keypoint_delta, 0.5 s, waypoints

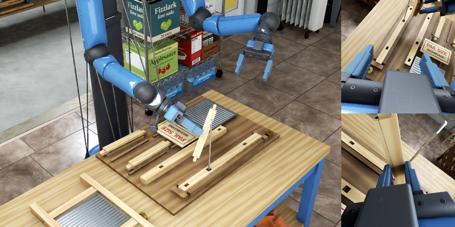R 86 893 1209, 81 46 -37, -12 -48 -87, 27. L 285 793 1420, -36 60 -71, -90 -1 45, 94. Base. Camera 1055, -1 56 83, 100 1 0

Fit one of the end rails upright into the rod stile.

R467510463512434446484466465 L500500500 B500500500
